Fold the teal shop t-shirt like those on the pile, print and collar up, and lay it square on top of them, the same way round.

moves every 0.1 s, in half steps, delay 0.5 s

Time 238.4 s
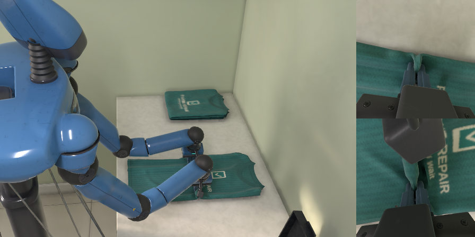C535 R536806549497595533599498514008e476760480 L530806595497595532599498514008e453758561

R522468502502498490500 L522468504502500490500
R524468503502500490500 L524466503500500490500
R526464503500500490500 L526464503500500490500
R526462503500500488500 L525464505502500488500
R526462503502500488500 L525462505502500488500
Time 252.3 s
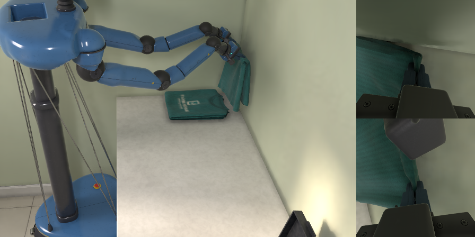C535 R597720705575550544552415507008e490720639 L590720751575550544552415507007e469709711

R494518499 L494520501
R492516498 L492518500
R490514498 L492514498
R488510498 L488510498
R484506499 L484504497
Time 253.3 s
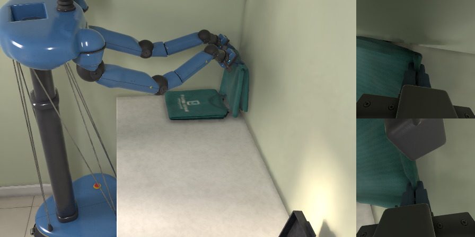C535 R594730705576549544551414507008e487727638 L588729750575549544551414507007e466717710

R472502496500500502500 L472502496499500504500
R472504496499500504500 L472502496
R472502496 L472502496502500502500
R472502496500500502500 L470504496502500502500
R470504496499500504500 L470502496499500504500
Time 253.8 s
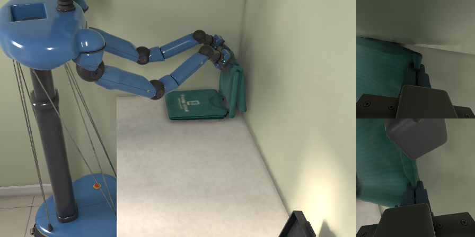C535 R588731704575551543553416507008e484732637 L581731750575551543553416508007e463724710

R471502494 L472502496
R473502494500500502500 L472502496500498502500
R474504497499500504500 L472506496499498504500
R474506497499500504500 L474506497499500504500
R476508497499500504500 L476508497499500504500
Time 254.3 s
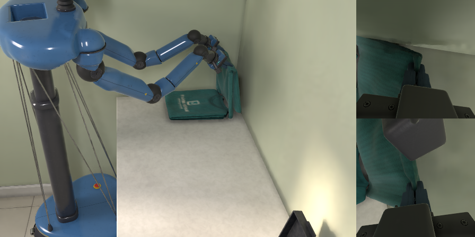C535 R580732703573553543556417508008e480737636 L573732748573553543556417508007e459732709

R478510498 L478510498
R478514498500500502500 L478514496501500504500
R478516496499500504500 L480516496501500504500
R480516496499500504500 L480516496499500504500
R482518496499500504500 L482518498499500504500
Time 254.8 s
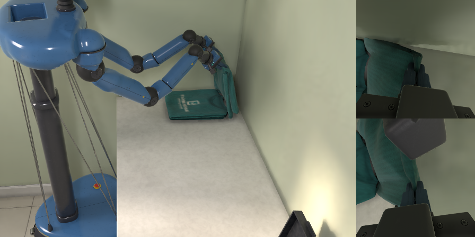C535 R572734702571556543559420508008e476742635 L566733747571556543559420509007e454738709

R484518499499500504500 L484516499
R486516499 L486518499500500502500
R488514498500500502500 L488514500499500504500
R490510498 L492510498
R494506499500500502500 L494508499
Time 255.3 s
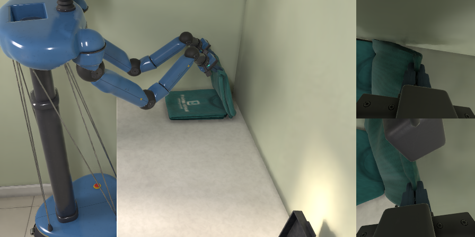C535 R567738701569559542561422509008e473745634 L561738747569559543562422509007e452741708

R496504499 L496504499
hold
R498500500 L498500500
hold
hold
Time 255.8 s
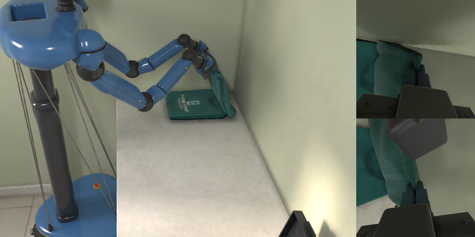C535 R564742700567561542563423509008e471747633 L558742746567560542563423509007e449744708

hold
hold
L500498500
L502498500
hold
hold
L498498500
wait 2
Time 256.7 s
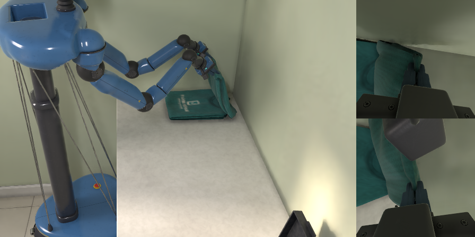C535 R564742700567561542564423509008e470748633 L557742746567560542563423509007e449744708

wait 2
R498500500 L498500500
R496502499 L496502499
R494504499 L494504501500500502500
R492506498 L492506500
R490508500502500502500 L490508500
R488510500 L486510499
R484512499 L484512499500500502500
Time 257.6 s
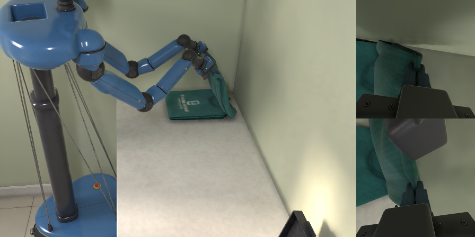C535 R564743700567561542564423509008e470748633 L557742746567560542563423509007e449745708

R482514498500500502500 L482516498
R482518498 L482516498500500502500
R480520498500500502500 L480518498
R478520498500500502500 L478522498501500504500
R476522497 L476522497
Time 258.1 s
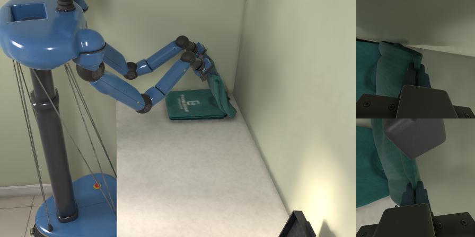C535 R561745700567561543564424509008e469749632 L555745746567561542564424509007e447747708

R476522497500500502500 L474522497500500502500
R474522497499500504500 L474524497499498504500
R474524497 L474524497
R476524497500500502500 L474524497500500502500
R474524497499500504500 L474524497499500504500
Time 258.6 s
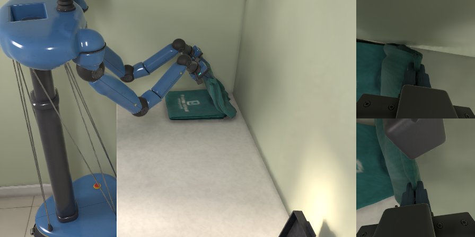C535 R556751700565563542566425509008e465753631 L549750746565563542566426509007e442751707

R474524497 L474524497499500504500
R474524497499500504500 L474524497499500504500
R474524497 L474526497
R474526497501500504500 L474524497499500504500
R474524497 L474524497
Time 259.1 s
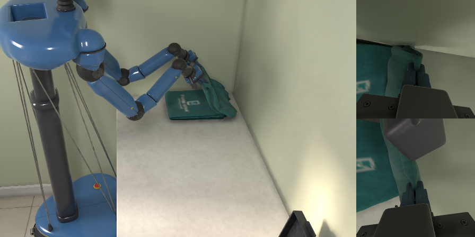C535 R548758699563565542568427509008e458758628 L542758745563565542568428510007e435757706

R474522497500498502500 L474524497499500504500
R475524495499500504500 L474526497
R475526495499500504500 L474524497501500504500
R474524497499500504500 L474522497
R474524497499500504500 L474524497499500504500
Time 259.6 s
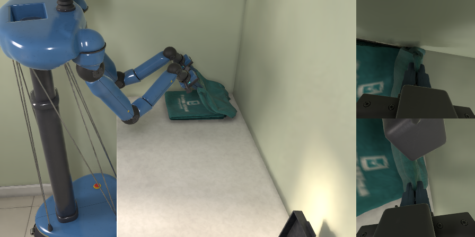C535 R542764698562567542570429509008e454761625 L535764744561567542570430510007e430760705

R474524497499500504500 L474524497499500504500
R472524496 L472524496499500504500
R472522496499500504500 L474524497499500504500
R473524494 L474524497
R475524495499500504500 L474522497499500504500
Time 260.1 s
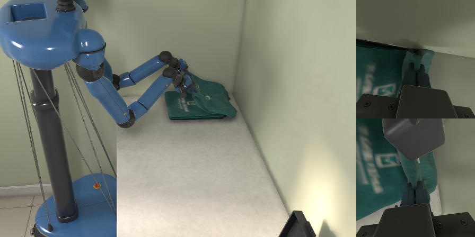C535 R534772697559569542572432510008e448765621 L528772743559569542572432510007e422765703

R474524497 L472524496
R474522497499500504500 L472524496499500504500
R472524496 L472524496
R472524496501500504500 L472522496499500504500
R472522496 L474522497
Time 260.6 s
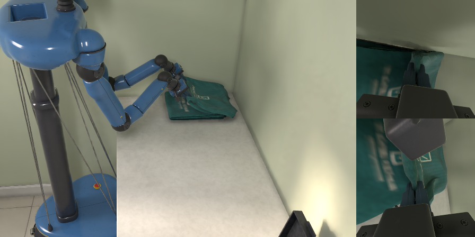C535 R527779696557571541574434511008e443767618 L520779742557571541575434511007e415768702

R472520496499500504500 L474522497499500504500
R472520496 L472520496
R475520495499500504500 L472520496501500504500
R475518495 L475518495
R474516497499500504500 L476516495499498504500
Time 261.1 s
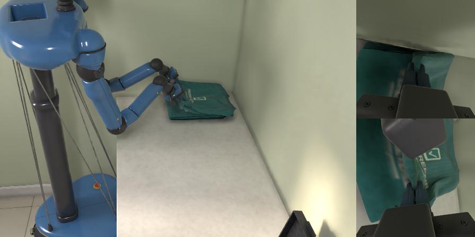C535 R520785695555572541576436510007e438770614 L513785741555573540576436511007e407770700

R478514498 L478512498
R480512496500500502500 L478512498499500504500
R480510496499500504500 L480512498
R484508499 L484510499
R486508499 L486508497500500502500
